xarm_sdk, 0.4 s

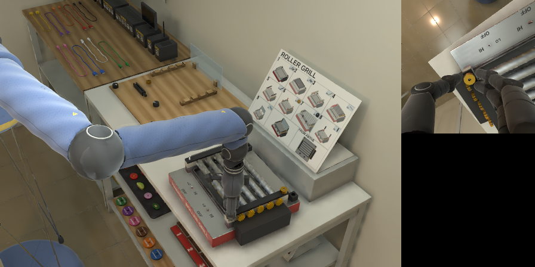R 559 -804 1020, 0 1 -100, 69 72 1, 28, tips 0 -26 176, 15 25 178, -15 25 178. Base. Camera -150 -1535 2160, 48 61 -63, 78 -62 0
arm.set_servo_cartesian([558.9, -804.4, 1019.5, 179.7, -0.1, 136.2])
arm.set_gripper_position(157)
arm.move_thumb(0.0, -26.1, 176.4)
arm.move_index(15.2, 24.7, 178.2)
arm.move_middle(-15.2, 24.6, 177.9)
base.move(0.0, 0.0, 0.0)

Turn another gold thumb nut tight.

arm.set_servo_cartesian([561.1, -805.5, 1019.6, 180.0, -0.1, 180.6])
arm.set_gripper_position(159)
arm.move_thumb(0.0, -26.4, 176.4)
arm.move_index(15.2, 24.6, 178.3)
arm.move_middle(-15.2, 24.2, 177.9)
